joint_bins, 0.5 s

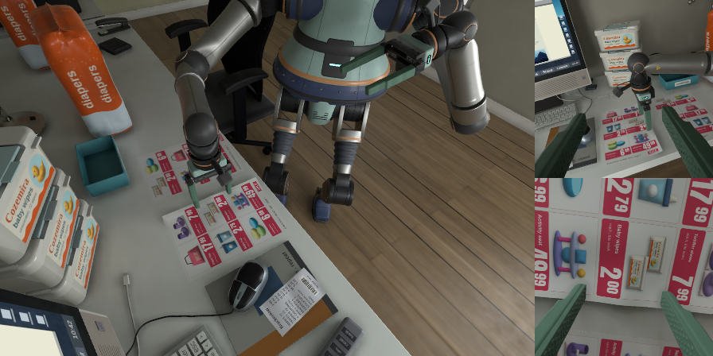R joints 57 34 -52 73 -122 98 -14, 529 -264 25, 0 0 -100, 67 -74 0, 80. L joints 40 30 -20 141 -119 75 11, 394 28 332, 52 -80 -29, -85 -53 -7, 80. Torso joints 275. Camera 944 -69 645, -63 -8 -77, -18 98 4

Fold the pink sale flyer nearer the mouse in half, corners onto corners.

155 83 117 61 119 117 115 255 128 128 128 128 128 128 128 255 128
